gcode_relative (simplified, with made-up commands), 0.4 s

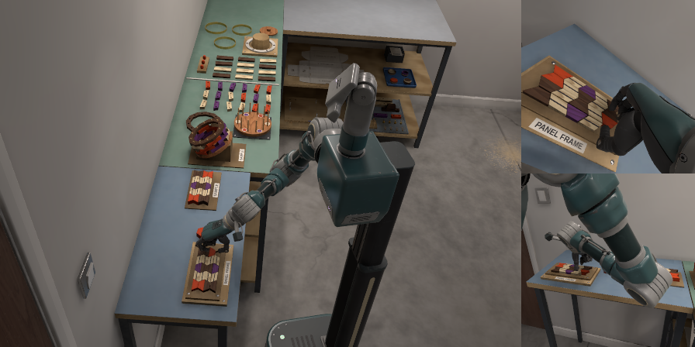R 429 -95 50, 1 6 -100, 97 -23 0, 17, tips 17 24 107, 17 68 108, 6 44 68, -10 41 60, -22 40 53. Base. Camera 570 1023 1433, -18 -72 -67, -98 20 5

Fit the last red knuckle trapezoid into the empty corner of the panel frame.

G91 G1 X18.4 Y-72.6 Z-9.4 A-2.4 B-0.3 C-3.0 S18.7
M100 (middle) 0.0 -0.1 3.2
M100 (ring) 0.1 -0.3 1.2
M100 (little) 0.6 -1.0 3.6
